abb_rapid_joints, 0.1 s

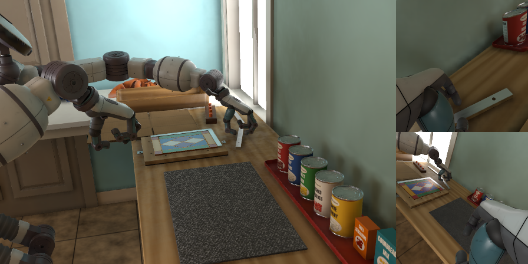R joints 147 105 -84 130 104 -75 14, 479 -442 221, -4 17 -98, 96 28 1, 18, tips 24 31 134, 25 86 135, 9 54 92. L joints 126 23 -99 64 91 -44 22, 991 7 14, -6 -16 -99, -92 40 -1, 16, tips 24 -33 134, 26 -84 135, 9 -55 93. Torso joints 294. Camera 448 -1509 641, 22 91 -35, 97 -26 -6
T_ROB_R: MoveAbsJ [146.8,105.3,-84.2,129.9,104.4,-75.1,14.4], vmax, fine, tool0;
T_ROB_R: g_MoveTo 18.5;
T_ROB_R: Set_thumb [24.2,31.0,133.6];
T_ROB_R: Set_index [25.2,85.7,135.2];
T_ROB_R: Set_middle [8.7,54.1,92.5];
T_ROB_L: MoveAbsJ [126.2,22.9,-98.6,63.7,90.9,-44.4,21.6], vmax, fine, tool0;
T_ROB_L: g_MoveTo 16.0;
T_ROB_L: Set_thumb [24.3,-32.6,133.7];
T_ROB_L: Set_index [25.5,-83.5,135.5];
T_ROB_L: Set_middle [8.8,-54.6,93.1];
Set_torso [293.6];

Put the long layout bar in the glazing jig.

T_ROB_R: g_MoveTo 18.9;
T_ROB_R: Set_thumb [24.3,31.1,133.6];
T_ROB_R: Set_index [25.2,86.0,135.3];
T_ROB_R: Set_middle [8.7,54.1,92.6];
T_ROB_L: MoveAbsJ [126.2,23.1,-98.9,64.2,90.2,-44.1,22.8], vmax, fine, tool0;
T_ROB_L: g_MoveTo 14.4;
T_ROB_L: Set_thumb [24.3,-34.6,133.7];
T_ROB_L: Set_index [25.5,-81.5,135.5];
T_ROB_L: Set_middle [8.8,-54.6,92.4];
